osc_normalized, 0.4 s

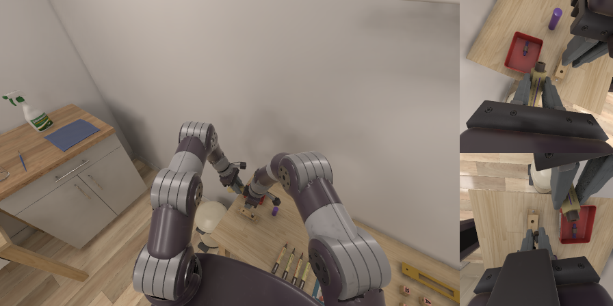R 428 88 83, 0 19 -98, 100 1 0, 12. L 490 150 82, 0 -52 -85, -100 -1 1, 27. Base. Camera 19 29 845, 64 23 -73, 34 -94 0

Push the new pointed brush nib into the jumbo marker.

[0.093, -0.182, 0.165, 0.433, -0.007, -0.006, 0.99, -0.058, -0.125, 0.002, -0.116, 0.002, 0.000, 1.00, 0.000, 0.000, 0.000]
